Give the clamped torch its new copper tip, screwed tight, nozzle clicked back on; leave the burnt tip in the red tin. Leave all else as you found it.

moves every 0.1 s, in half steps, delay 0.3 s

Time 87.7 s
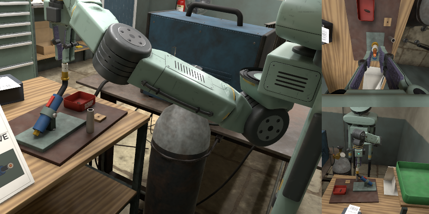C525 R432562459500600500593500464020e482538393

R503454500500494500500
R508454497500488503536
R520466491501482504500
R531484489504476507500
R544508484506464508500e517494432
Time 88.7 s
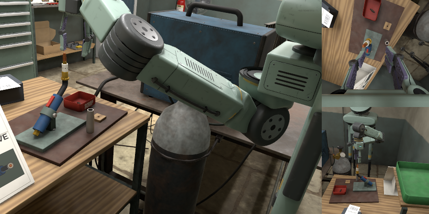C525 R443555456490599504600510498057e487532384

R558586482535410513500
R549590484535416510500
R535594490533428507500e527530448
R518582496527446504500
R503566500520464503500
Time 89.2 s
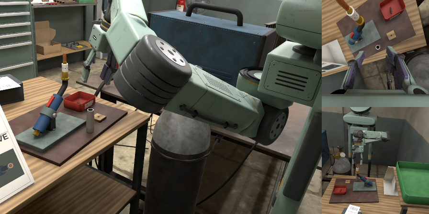C525 R459575451470595512569513571056e497535359

R493548501513478501500
R494526503
hold
hold
hold
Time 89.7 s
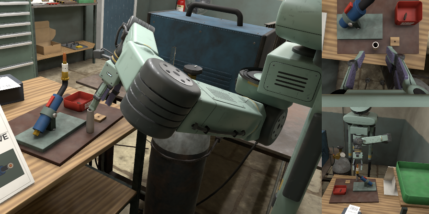C525 R462593450461591516538500592056e501541351

hold
R492518503
R483538506500500500486
R476554510
R472560511
R476558510
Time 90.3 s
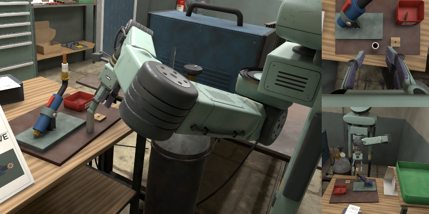C525 R461595450461591516538500592056e500542351

R479550507
R483538506
R489528506
R494514503
hold
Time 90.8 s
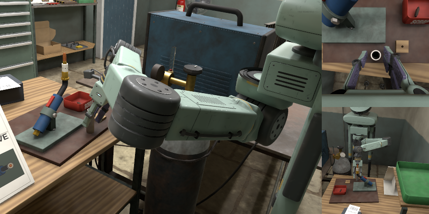C525 R454609453461591516538500592042e496549354

R500500500
hold
R500500500500500500460
R500500500500500500460
R500500500500500500460
R500500500500500500461
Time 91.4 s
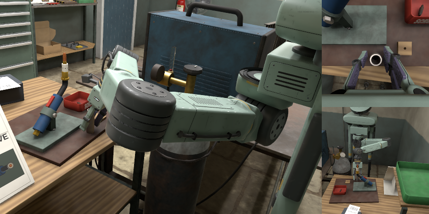C525 R453612453461591516538500592042e494551355

hold
hold
hold
hold
hold
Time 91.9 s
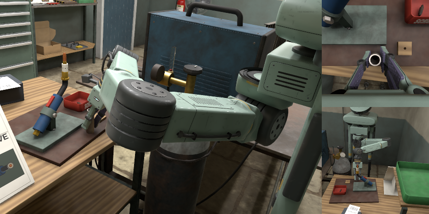C525 R453612453461591516538500592024e494551355

hold
R500496500
R500482500
R500466500
R496446501
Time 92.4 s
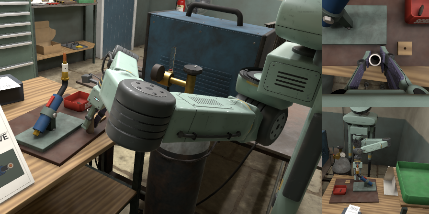C525 R453612453461591516538500592024e494551355

R489432503
R483416506
R480406509
R477400509500498500500
R476398510e490480524
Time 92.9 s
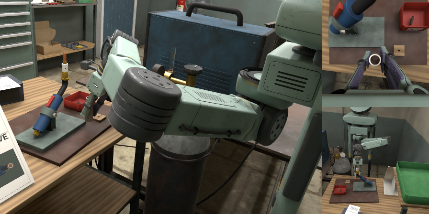C525 R452600454461591516538500592024e495546355

R476396510e482494530
R475398509e486484531
R475402509e493470535
R475402511e483484542
R476418510e482490541
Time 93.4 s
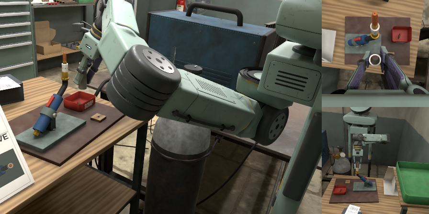C525 R446574456461591516538499593024e494540361

R477432509e490480535
R479448507e499476527
R483462506e499484521
R489482503
R496494501
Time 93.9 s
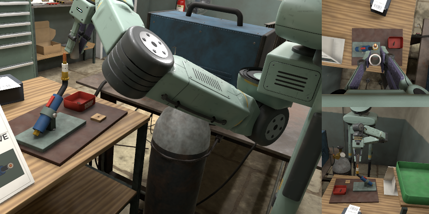C525 R439551458461591516538500593024e491533371

hold
hold
R487500504
R476502510
R470508513
R475514511
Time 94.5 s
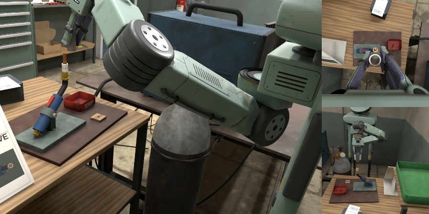C525 R438549459461591516538500593024e491532373

R484526507
R494536503
R500542500
R500538497
R501530499
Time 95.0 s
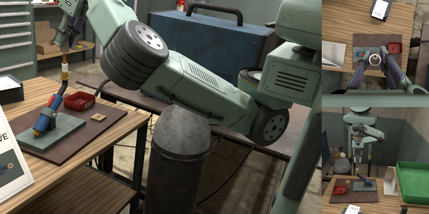C525 R432553462461591516538500593024e488535375

R500520500
R500510500
R500504500
hold
hold
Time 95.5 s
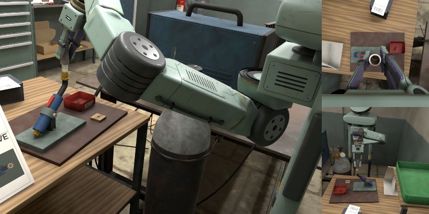C525 R432560461461591516538500593024e488538373

R500510500
R500520500
R500526500
R500522500
R501524499
R501524499
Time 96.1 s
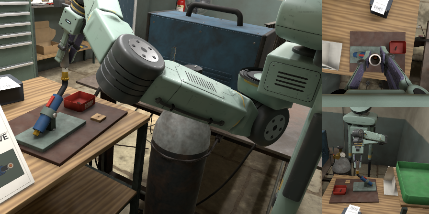C525 R432564461461591516538500593024e488540372

R500524500
R500528500
R500534500
R500532500
R500536500
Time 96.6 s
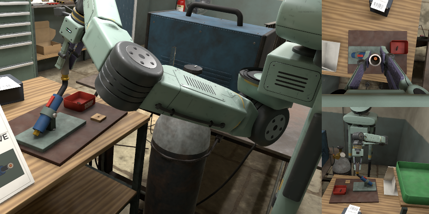C525 R432568461460590517538500593024e487542371

R500534500
hold
R500532500
hold
hold
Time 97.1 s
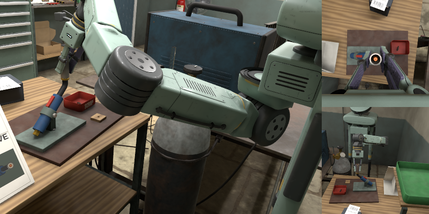C525 R432571461459590517538499593024e487543370

R500522500
R500512500
R500504500
R500496500
R500494500
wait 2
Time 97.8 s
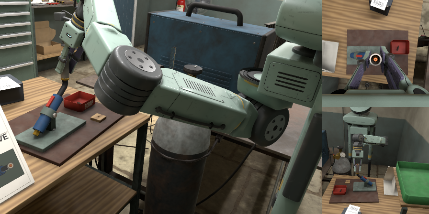C525 R432571461460590517538499593024e487543370

R501498499
hold
hold
R500498500500500500500
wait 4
R500500500500500500522
hold
hold
hold
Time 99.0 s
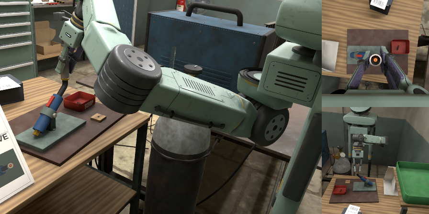C525 R432571461461591516538500593024e487543371

hold
hold
R503494497
R511474494
R520452491500500500534
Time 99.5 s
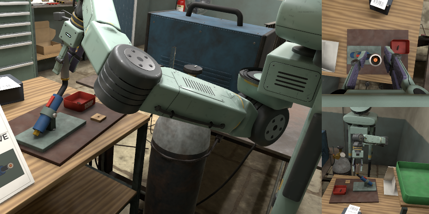C525 R432571461461591516538500593046e487543371

R531436489
R541434484
R552442479
R559456474
R565470472
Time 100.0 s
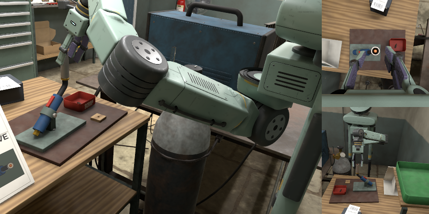C525 R437561459461591516538500593055e489538370

R565482472
R557490477
R541496484
R523498491
hold
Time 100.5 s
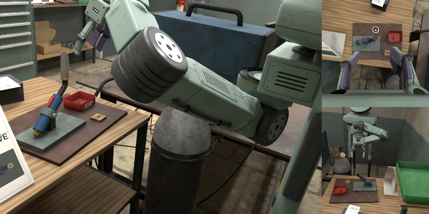C525 R453552453460590516538500593080e496533363

hold
hold
hold
hold
hold
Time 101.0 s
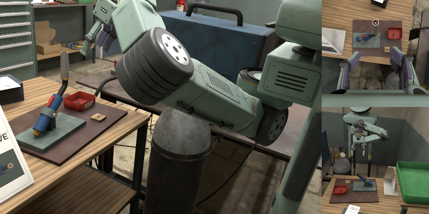C525 R457551451461591516538500593080e498533361

hold
hold
hold
hold
hold
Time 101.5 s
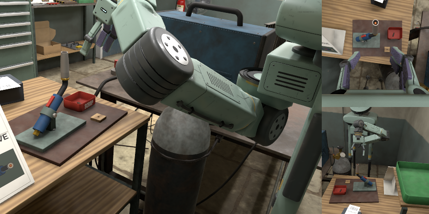C525 R457551451461591516538500593080e498533361

hold
hold
hold
hold
hold
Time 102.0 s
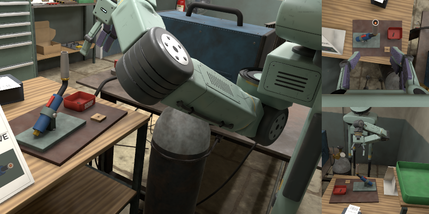C525 R457551451461591516538500593080e498533361

done
